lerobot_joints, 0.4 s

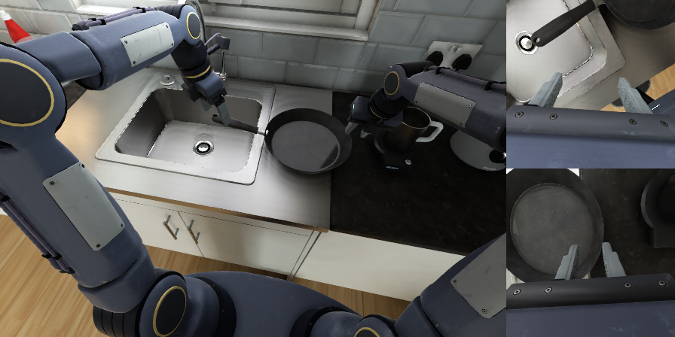R joints 1 30 12 86 -28 51 22, 575 -172 137, 31 12 -94, 1 -99 -12, 34. L joints -3 21 3 82 -11 73 -30, 506 207 197, 8 -19 -98, -61 -78 10, 81. Torso joints 536. Camera 45 15 630, 57 12 -81, 20 -98 0
{"right_j1.pos": 0.5, "right_j2.pos": 29.7, "right_j3.pos": 12.2, "right_j4.pos": 86.3, "right_j5.pos": -27.6, "right_j6.pos": 50.9, "right_j7.pos": 21.8, "right_grip.pos": 31, "left_j1.pos": -2.7, "left_j2.pos": 21.4, "left_j3.pos": 3.2, "left_j4.pos": 82.2, "left_j5.pos": -11.1, "left_j6.pos": 72.7, "left_j7.pos": -29.6, "left_grip.pos": 74, "t1.pos": 535.9}

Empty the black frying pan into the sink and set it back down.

{"right_j1.pos": 2.6, "right_j2.pos": 32.0, "right_j3.pos": 11.6, "right_j4.pos": 85.8, "right_j5.pos": -27.9, "right_j6.pos": 45.5, "right_j7.pos": 20.5, "right_grip.pos": 31, "left_j1.pos": 2.8, "left_j2.pos": 28.1, "left_j3.pos": 7.1, "left_j4.pos": 77.9, "left_j5.pos": -7.8, "left_j6.pos": 69.7, "left_j7.pos": -48.7, "left_grip.pos": 65, "t1.pos": 535.9}
